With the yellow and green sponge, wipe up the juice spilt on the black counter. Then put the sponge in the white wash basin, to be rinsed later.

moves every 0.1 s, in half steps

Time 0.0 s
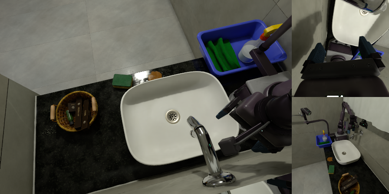C569 R552596264498600496434502575094e623522280

hold
R494500517499502502500
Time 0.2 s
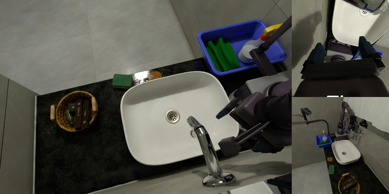C569 R552596265498600496434501575094e623522280

R482502542498506506500
R470502570496510511500e494496515
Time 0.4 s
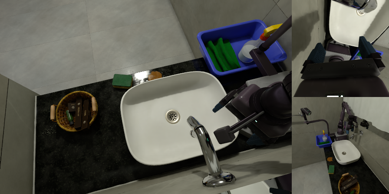C569 R550597270495600495436501577094e623522280

R460502592494512515500
R455504605494514515500
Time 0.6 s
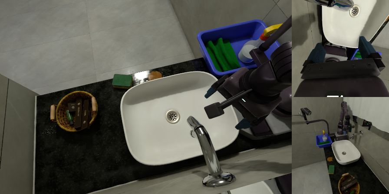C569 R545597281489599493440499580094e622522283

R454504613494514517500e471494532
R451504614496514518500e468494541
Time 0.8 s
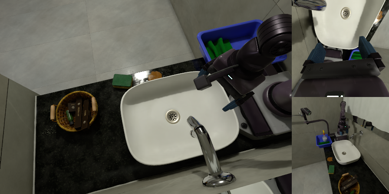C569 R540597293482598491444498583094e618521286

R449504613496516518500e462496544
R446508612495516519500
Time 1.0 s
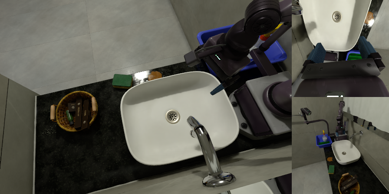C569 R535598305476597490449496586094e614520291

R441516608492518521500
R434526603492518521500
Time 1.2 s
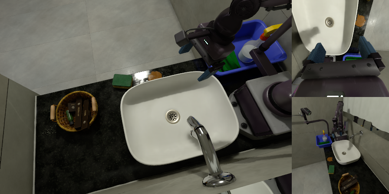C569 R528600316468594489455495589094e609520296

R426534596494518521500
R420544583494518521500e424522561
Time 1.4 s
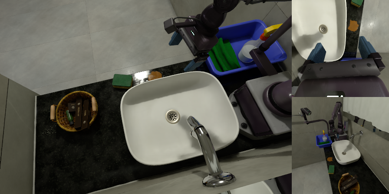C569 R520604326461591489462494592094e601522303

R414554570494520523500e420530560
R409566556494518521500
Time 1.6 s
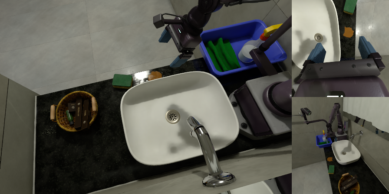C569 R511610333453588490468494595094e593525309

R409572545492518521500
R408578530492518521500e423556563
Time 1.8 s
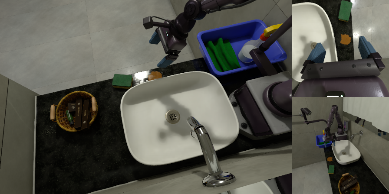C569 R502618337447584490475495597094e584530317

R408582517494518521500
R407584508494516521500
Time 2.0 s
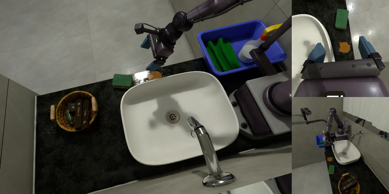C569 R492627338440580492481495598094e576537323

R407584508493516519500
R410580507493516519500
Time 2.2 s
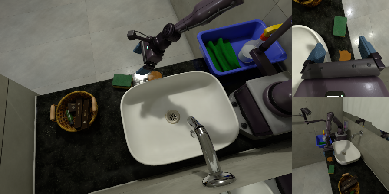C569 R483637340435576494487497599094e570546330

R414578507493516519500
R425566506494514517500
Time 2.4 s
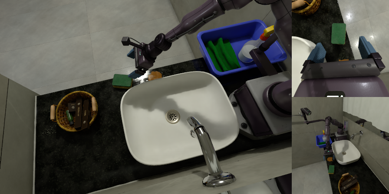C569 R474645340430572496492499600094e565557337

R439554503495512513500
R461532502497508509500
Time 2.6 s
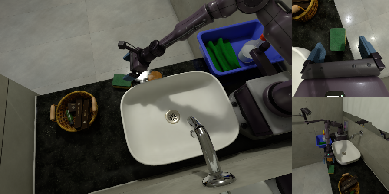C569 R469650341428569497496500600094e562567341

R480512501
hold
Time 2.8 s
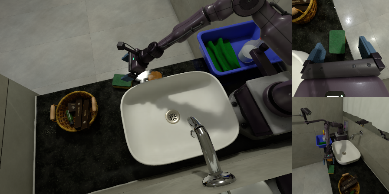C569 R467651341427568498497500600094e561570342

hold
hold
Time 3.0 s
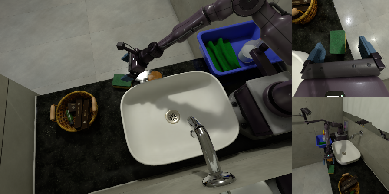C569 R467651341427568498497500600094e561570342

hold
R485522488
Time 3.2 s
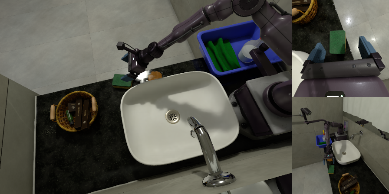C569 R467651341427568498497500600094e561570343

R472546479
R464562476
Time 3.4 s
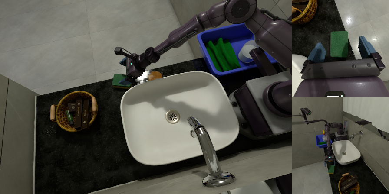C569 R463657338427568497497500600094e558575341

R464564482
R468556488
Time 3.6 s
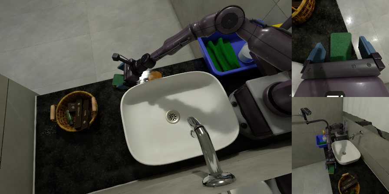C569 R460664336427568497497500600094e554582339

R478544496
R487526500
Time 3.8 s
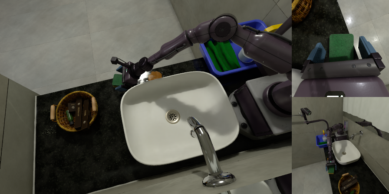C569 R458668336427568497497500600094e552587337

hold
R500500500
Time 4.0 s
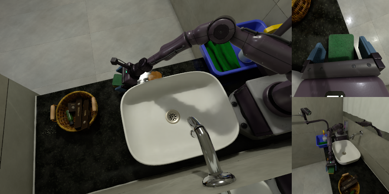C569 R457669336427568497497500600094e551588336

R502498501502500501460
R500500500502500501460
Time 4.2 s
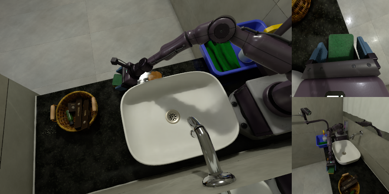C569 R457668336426568498497499600073e552588337

R500500500500500500460
R500500500498500499490
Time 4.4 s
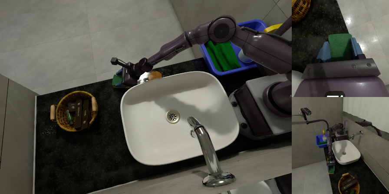C569 R457668336426568498497500600046e552588337

R501502498500500500490
R501502498500500500490
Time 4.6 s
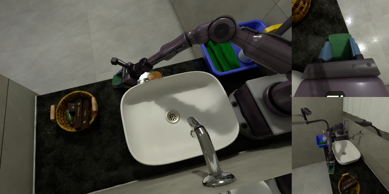C569 R457668336426568498497499600039e552588337

R500502500
hold
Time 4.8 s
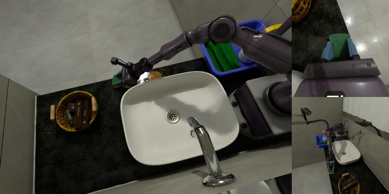C569 R457668336426568498497500600038e552588337

hold
hold
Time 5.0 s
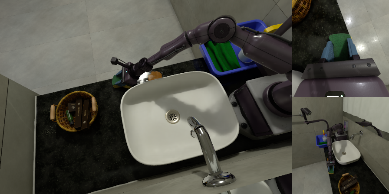C569 R457668336426568498497500600038e552588337

R501502498500500500496
R500490500500500500509
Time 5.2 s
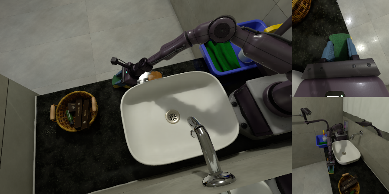C569 R457668336426568498497500600036e552588337

R500478500
R500482500
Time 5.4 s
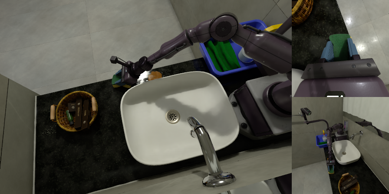C569 R457665336426568498497500600039e552586336

hold
hold
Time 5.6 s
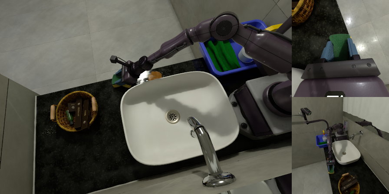C569 R457665336426568498497500600039e552585336

R505484504
R509470505
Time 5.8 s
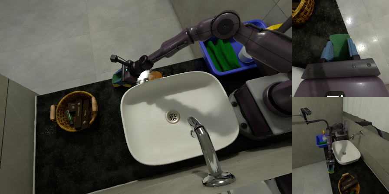C569 R458663336426568498497500600039e552584337

R507476505
hold
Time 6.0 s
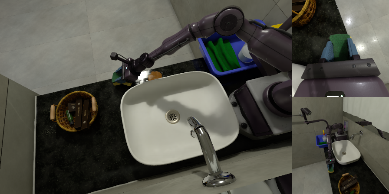C569 R459661337426568498497500600039e553581337

R500500500
hold
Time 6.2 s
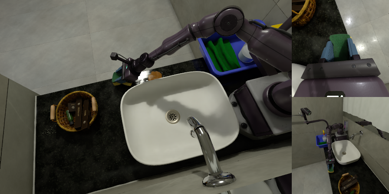C569 R459661337426568498497500600039e553581337

R502498501500498500500
R508500507500484500500
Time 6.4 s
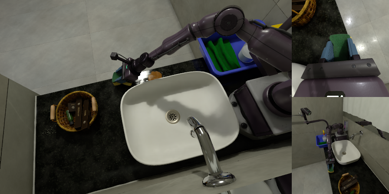C569 R459661337426568496495500600039e553581337

R514500514500466500500
R519498518500452500500
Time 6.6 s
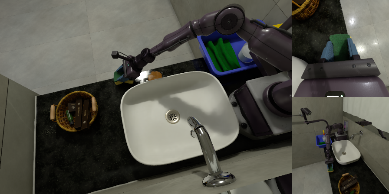C569 R461661339428568486480500598039e554581338

R523498519500444500500
R528500521500442500500
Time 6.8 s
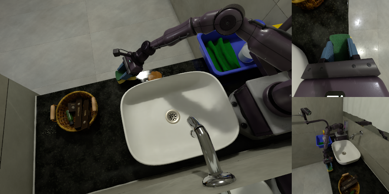C569 R463661341432568471460500592039e555582339

R535500521500442500500
R550500514500446500500
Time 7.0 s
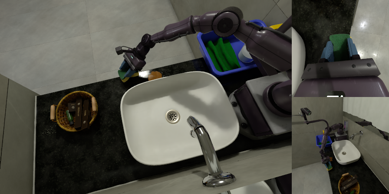C569 R467661343440568458442499581039e555586341

R568500506500450500500
R584502497498460499500e520472516
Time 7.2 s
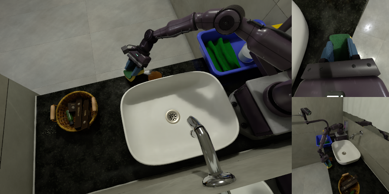C569 R475661344448568448429499570039e557586343

R593502492498470499500e517450506
R598504489500474500500e515446499
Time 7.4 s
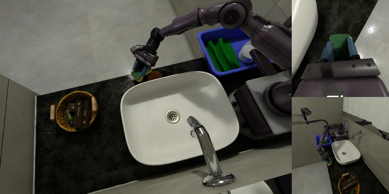C569 R485661343454568443422500563039e559581344

R599506488500476500500e510452495
R592518481501480498500e502462488
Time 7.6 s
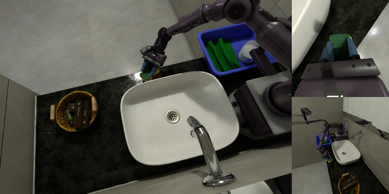C569 R496662342459568439417499556039e561576344

R583528473501484498500e494476483
R566538467e486490480
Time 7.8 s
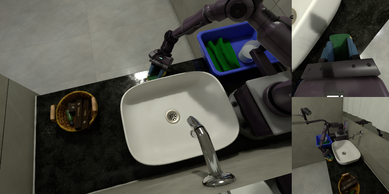C569 R504665338462568437414500551039e560573342

R547538471e482500480
R530526483e490502488
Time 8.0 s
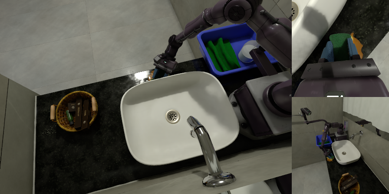C569 R508668336462568437414499551039e559573340

R518512496e497504497
R497508507499500497500
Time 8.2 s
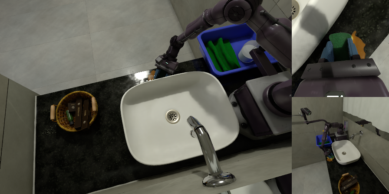C569 R509669336462568437414499551039e558572340

R474508518
R452506520
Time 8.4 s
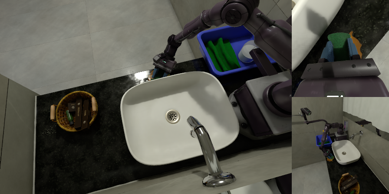C569 R506669338462567436414500551039e558574340

R439506520
R440506512
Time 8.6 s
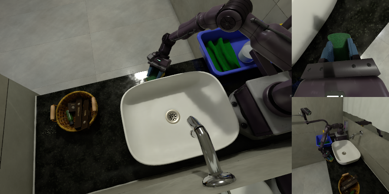C569 R499669340463567436414500551039e556578339

R454506504
R478506492
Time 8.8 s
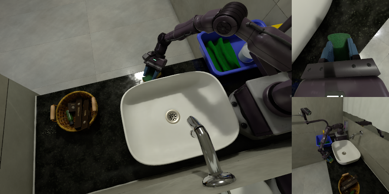C569 R495669340463568436414500551039e554582338

R502504484
R527504478
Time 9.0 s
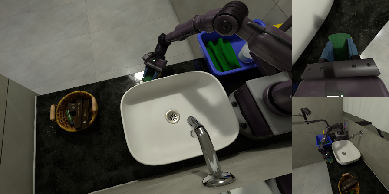C569 R496669338462568437414500551039e554581338

R548506475
R561506480
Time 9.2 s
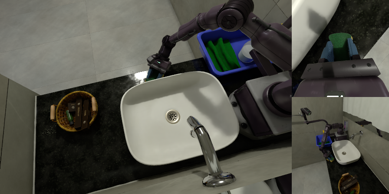C569 R502669336462568437414499551039e555577338

R561506484
R546506496
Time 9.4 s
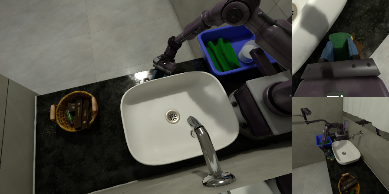C569 R508669335462567437414499551039e557573339

R526506505
R497506514
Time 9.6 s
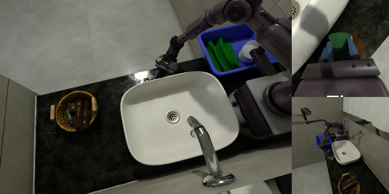C569 R509669336462567437414499551039e558573340

R473506520
R451506522
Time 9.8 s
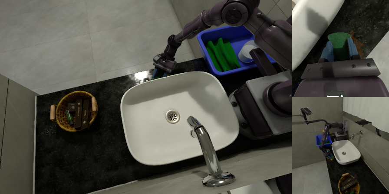C569 R506669338462567436414500551039e558574340

R438504522
R440504512
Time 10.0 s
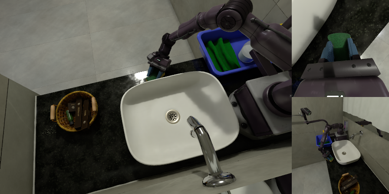C569 R499669340463568436414500551039e556578339

R454506504
R478506492
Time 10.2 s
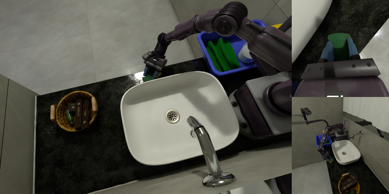C569 R495669340463568436414500551039e554582339

R502504484
R527504478
